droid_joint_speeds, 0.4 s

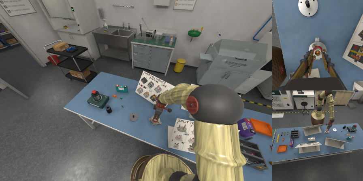R joints -14 3 40 104 -1 32 -68, 474 109 114, 1 0 -100, 99 -13 1, 33. Torso joints 279. Base. Camera 54 210 918, 65 15 -75, 22 -97 0

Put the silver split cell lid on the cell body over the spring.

[-0.39, 0.03, -0.11, -0.12, 0.00, 0.20, 0.38, 0.71, 0.000, 0.000, 0.000, 0.000]
